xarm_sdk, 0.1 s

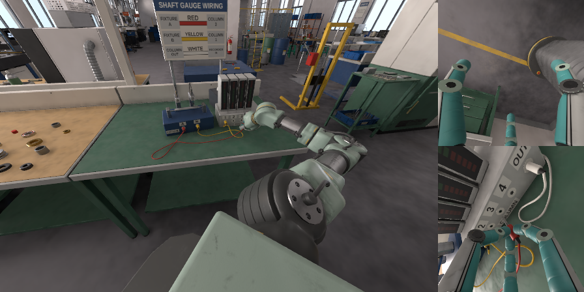R 295 -766 55, 53 -55 -64, -45 46 -76, 9, tips 0 -9 144, 13 6 146, -14 6 146. L 398 353 199, 0 0 -100, 0 -100 0, 142, tips 0 82 147, 71 -41 147, -71 -41 147. Base. Head -60 40. Camera 65 -75 491, 38 -66 -64, -87 -50 0
right.set_servo_cartesian([294.8, -765.6, 55.3, -130.1, -0.1, -135.8])
right.set_gripper_position(56)
right.move_thumb(0.0, -9.4, 143.8)
right.move_index(12.6, 5.8, 145.9)
right.move_middle(-13.6, 6.0, 145.7)
left.set_servo_cartesian([398.3, 353.2, 198.8, -179.9, 0.1, 0.0])
left.set_gripper_position(850)
left.move_thumb(0.0, 82.0, 146.6)
left.move_index(71.1, -41.0, 146.5)
left.move_middle(-71.1, -41.0, 146.5)
base.move(0.0, 0.0, 0.0)
head.move(-59.9, 40.0)

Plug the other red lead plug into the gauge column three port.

right.set_servo_cartesian([298.3, -771.2, 52.1, -129.8, -0.2, -135.2])
right.set_gripper_position(0)
right.move_thumb(0.0, -8.4, 144.2)
right.move_index(3.6, 5.0, 142.0)
right.move_middle(-4.7, 4.6, 141.8)
left.set_servo_cartesian([398.3, 353.3, 198.7, -179.9, 0.1, 0.0])
base.move(-0.1, -0.1, 0.0)
